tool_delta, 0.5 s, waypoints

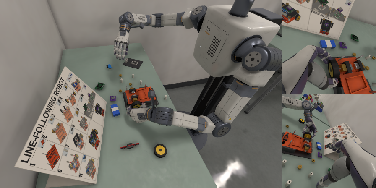R -82 469 750, -4 94 -34, -12 -34 -93, 96, tips 15 -12 123, 21 106 124, 4 106 125, -13 107 122, -28 104 102. L 0 607 467, -7 56 83, 93 -26 26, 51, tips 15 -11 124, 25 -78 125, 6 -76 125, -10 -43 56, -22 -42 51. Base. Camera 657, 3 73 68, 100 -4 0

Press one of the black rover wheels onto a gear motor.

R500500500t500500500i500500500m500500500r500500500l500500500 L502502499503481499485t502477497i498512498m500509498r500500500l501501500 B500500500
